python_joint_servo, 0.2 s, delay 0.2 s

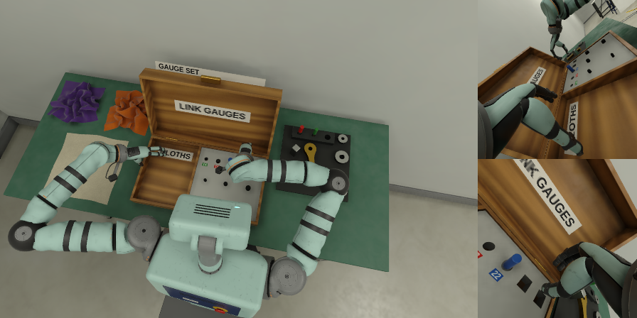R joints 113 43 -69 120 109 -124 135, 475 -9 129, 7 -8 -99, 100 7 6, 36, tips 12 15 105, 17 64 105, 3 63 105. L joints 95 133 -83 131 164 -51 -44, 381 329 127, 15 -21 -97, -57 78 -26, 81, tips 13 10 103, 18 -89 104, 3 -90 105. Torso joints 148. Base. Camera 96 -82 1107, 35 9 -93, 25 -97 0
right.servo_j([1.976, 0.759, -1.207, 2.088, 1.909, -2.156, 2.360])
right.gripper.move(0.036)
right.move_thumb(0.012, 0.015, 0.105)
right.move_index(0.017, 0.064, 0.105)
right.move_middle(0.003, 0.063, 0.105)
left.servo_j([1.657, 2.325, -1.443, 2.278, 2.864, -0.899, -0.767])
left.gripper.move(0.081)
left.move_thumb(0.013, 0.010, 0.103)
left.move_index(0.018, -0.089, 0.104)
left.move_middle(0.003, -0.090, 0.105)
torso.move(0.148)
base.move(0.000, 0.000, 0.000)

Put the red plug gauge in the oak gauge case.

right.servo_j([1.811, 1.034, -1.050, 2.208, 1.902, -2.084, 2.155])
right.move_middle(0.003, 0.064, 0.105)
left.servo_j([1.657, 2.326, -1.444, 2.277, 2.864, -0.900, -0.769])
